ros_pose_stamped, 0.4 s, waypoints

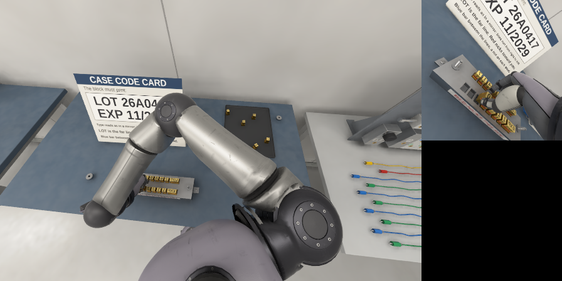R 346 145 66, 1 -1 -100, 84 -54 1, 2, tips 13 29 105, 14 50 106, 5 37 55, -9 36 49. Base. Head -25 59. Camera 112 -28 640, 46 -21 -86, -42 -91 0
pose: {position: {x: 0.3456, y: 0.1452, z: 0.0664}, orientation: {x: 0.878, y: 0.479, z: 0.000, w: 0.007}}
gripper: {position: 0.0020}
thumb: {thumb_x: 0.0132, thumb_y: 0.0287, thumb_z: 0.1047}
index: {index_x: 0.0140, index_y: 0.0496, index_z: 0.1059}
middle: {middle_x: 0.0055, middle_y: 0.0370, middle_z: 0.0551}
ring: {ring_x: -0.0087, ring_y: 0.0356, ring_z: 0.0486}
base: {forward: 0.0000, left: 0.0000, turn_left: 0.000}
head: {pan: -0.429, tilt: 1.037}

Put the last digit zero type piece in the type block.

pose: {position: {x: 0.3459, y: 0.1448, z: 0.0524}, orientation: {x: 0.878, y: 0.479, z: 0.000, w: 0.007}}
gripper: {position: 0.0002}
thumb: {thumb_x: 0.0145, thumb_y: 0.0376, thumb_z: 0.1020}
index: {index_x: 0.0146, index_y: 0.0409, index_z: 0.1031}
middle: {middle_x: 0.0054, middle_y: 0.0370, middle_z: 0.0549}
ring: {ring_x: -0.0087, ring_y: 0.0356, ring_z: 0.0485}
base: {forward: 0.0001, left: 0.0000, turn_left: 0.000}
